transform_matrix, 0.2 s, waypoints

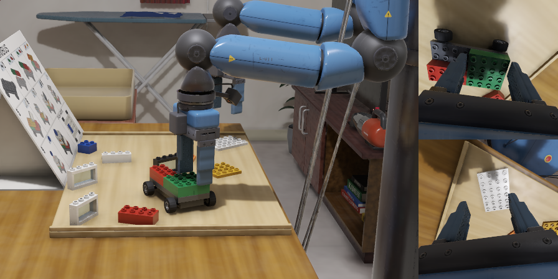R 273 -220 105, 0 0 -100, -60 80 0, 62. L 372 197 76, 0 0 -100, -40 91 0, 66. Base. Camera 450 1411 482, -8 -96 -27, -100 8 2
right matrix: -0.798 -0.603 -0.004 0.273 -0.603 0.798 -0.002 -0.220 0.004 0.001 -1.000 0.105; gripper: 0.062
left matrix: -0.915 -0.404 -0.002 0.372 -0.404 0.915 -0.001 0.197 0.003 0.000 -1.000 0.076; gripper: 0.066
base: 0.000 0.000 0.000

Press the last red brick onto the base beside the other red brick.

right matrix: -0.798 -0.603 -0.004 0.273 -0.603 0.798 -0.002 -0.219 0.005 0.001 -1.000 0.104
left matrix: -0.915 -0.404 -0.003 0.378 -0.404 0.915 -0.002 0.202 0.003 -0.001 -1.000 0.088
